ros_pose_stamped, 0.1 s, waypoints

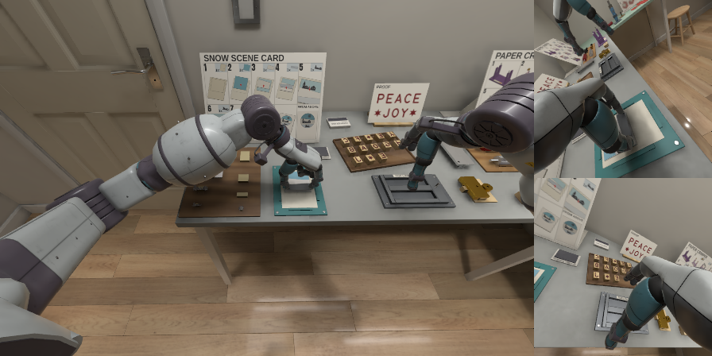R 680 -217 156, 0 0 -100, 100 0 0, 119, tips 21 -14 152, 30 130 154, 6 130 155. L 625 43 39, -1 0 -100, -30 95 1, 35, tips 21 -20 154, 22 -96 155, 9 -54 87. Base. Head 17 51. Camera 213 22 556, 61 18 -77, 29 -96 0
right_pose: {position: {x: 0.6799, y: -0.2166, z: 0.1562}, orientation: {x: 0.707, y: 0.707, z: 0.000, w: 0.000}}
right_gripper: {position: 0.1190}
right_thumb: {thumb_x: 0.0213, thumb_y: -0.0135, thumb_z: 0.1519}
right_index: {index_x: 0.0300, index_y: 0.1296, index_z: 0.1536}
right_middle: {middle_x: 0.0057, middle_y: 0.1302, middle_z: 0.1545}
left_pose: {position: {x: 0.6252, y: 0.0430, z: 0.0387}, orientation: {x: 0.153, y: -0.988, z: -0.002, w: 0.003}}
left_gripper: {position: 0.0355}
left_thumb: {thumb_x: 0.0209, thumb_y: -0.0195, thumb_z: 0.1536}
left_index: {index_x: 0.0219, index_y: -0.0964, index_z: 0.1548}
left_middle: {middle_x: 0.0086, middle_y: -0.0543, middle_z: 0.0870}
base: {forward: 0.0000, left: 0.0000, turn_left: 0.000}
head: {pan: 0.291, tilt: 0.882}

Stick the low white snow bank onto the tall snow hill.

right_pose: {position: {x: 0.6796, y: -0.2167, z: 0.1557}, orientation: {x: 0.707, y: 0.707, z: 0.000, w: 0.000}}
left_pose: {position: {x: 0.6253, y: 0.0426, z: 0.0367}, orientation: {x: 0.154, y: -0.988, z: 0.003, w: 0.005}}
left_gripper: {position: 0.0321}
left_thumb: {thumb_x: 0.0212, thumb_y: -0.0204, thumb_z: 0.1534}
left_index: {index_x: 0.0214, index_y: -0.0945, index_z: 0.1546}
left_middle: {middle_x: 0.0086, middle_y: -0.0543, middle_z: 0.0871}
base: {forward: -0.0001, left: -0.0001, turn_left: 0.000}
head: {pan: 0.287, tilt: 0.883}
